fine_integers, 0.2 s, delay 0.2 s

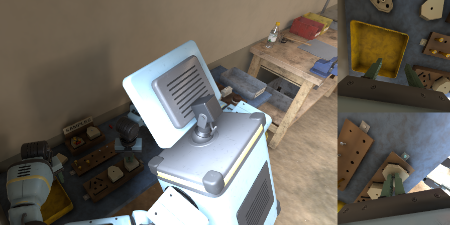R 408 54 73, 0 0 -100, -76 -65 0, 8. L 537 348 100, 0 0 -100, -18 -98 0, 62. Base. Camera -72 498 973, 40 -61 -68, -79 -61 7
40790,5360,7301,-28558,13066,93,784,53663,34751,9984,31265,-2827,-74,6233,0,0,0

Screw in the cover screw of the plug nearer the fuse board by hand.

40730,5370,7121,-25470,18370,121,2284,53634,34751,9801,31266,-2830,-110,6233,-2,-1,-1
